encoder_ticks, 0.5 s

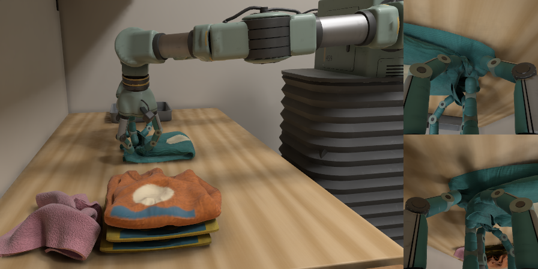R joints 81 9 -76 43 117 -99 -73, 663 -58 45, 2 26 -97, -72 68 16, 32, tips 0 -24 147, 21 12 147, -21 12 147. L joints 86 11 -90 45 -108 92 50, 657 61 44, 1 -26 -97, 71 68 -17, 32, tips 0 24 147, 21 -12 147, -20 -12 147. Torso joints 260. Base. Camera 667 963 289, -18 -95 -24, -98 19 0
2971,2152,1180,2540,3381,923,1217,32,0,-24,147,21,12,147,-21,12,147,3021,2170,1021,2565,822,3093,2622,32,0,24,147,21,-12,147,-20,-12,147,260,0,0,2048

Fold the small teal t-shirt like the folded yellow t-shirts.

2972,2130,1187,2491,3302,1006,1145,33,0,-24,147,21,12,147,-21,11,147,3015,2152,1033,2524,802,3015,2631,32,0,25,147,20,-11,147,-20,-11,147,260,0,0,2048
